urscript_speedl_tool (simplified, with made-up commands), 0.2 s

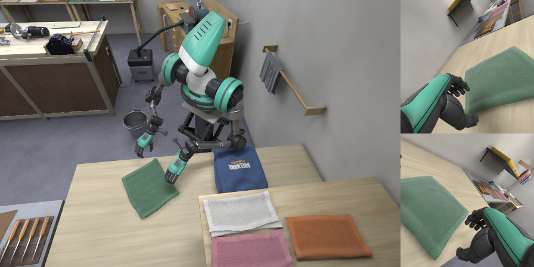R -314 1024 690, -8 99 -14, -64 -16 -75, 56, tips 14 11 124, 21 82 126, 4 82 125, -12 83 122, -27 85 110. L -135 1021 536, -15 98 -9, 64 17 75, 56, tips 15 -11 124, 21 -82 126, 4 -82 126, -13 -83 122, -27 -84 110. Base. Camera 1126, 2 77 64, 100 -2 0

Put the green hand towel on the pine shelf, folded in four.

right: speedl(in_tool([-0.058, 0.046, -0.012, 0.24, 0.10, -0.38]), a=5)
right: rq_move(106)
right: set_thumb([0.000, 0.000, 0.000])
right: set_index([0.000, 0.000, 0.000])
right: set_middle([0.000, 0.000, 0.000])
right: set_ring([0.000, 0.000, 0.000])
right: set_little([0.000, 0.000, 0.000])
left: speedl(in_tool([0.089, 0.032, -0.020, -0.18, 0.01, -0.41]), a=5)
left: rq_move(107)
left: set_thumb([0.000, 0.000, 0.000])
left: set_index([0.000, 0.000, 0.000])
left: set_middle([0.000, 0.000, 0.000])
left: set_ring([0.000, 0.000, 0.000])
left: set_little([0.000, 0.000, 0.000])
set_base([0.000, 0.000, 0.00])
